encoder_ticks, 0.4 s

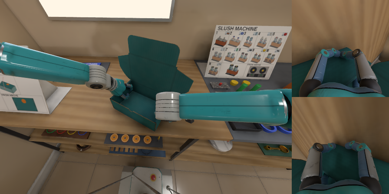R joints 41 14 -83 80 11 -78 -21, 415 -73 829, 51 -13 -85, -26 92 -30, 36, tips 0 -24 123, 25 0 123, 0 25 123, -25 0 123. L joints 50 30 -89 69 32 -27 -78, 525 137 826, 48 -30 -82, 85 38 36, 11, tips 0 7 118, 8 0 119, 0 -17 118, -20 0 120. Torso joints 630. Base. Head 4 49. Camera 153 5 1221, 65 4 -76, 7 -100 0
2516,2207,1099,2960,2168,1165,1808,36,0,-24,123,25,0,123,0,25,123,-25,0,123,2621,2391,1037,2829,2416,1743,1158,11,0,7,118,8,0,119,0,-17,118,-20,0,120,630,0,0,2048,2091,2608

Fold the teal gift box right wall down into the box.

2522,2198,1104,2959,2185,1138,1800,36,0,-24,123,25,0,123,0,25,123,-25,0,122,2615,2388,1039,2825,2406,1748,1159,1,0,-4,110,-8,0,109,0,9,97,-18,0,120,630,0,0,2048,2093,2606
